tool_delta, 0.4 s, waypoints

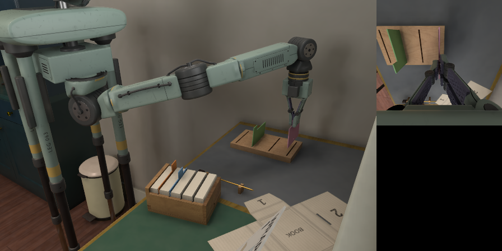R 346 429 952, 0 100 0, 81 0 -58, 2. Base. Camera 568, -2 41 91, 100 5 0

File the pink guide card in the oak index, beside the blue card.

R467489424500500498498 B500500500
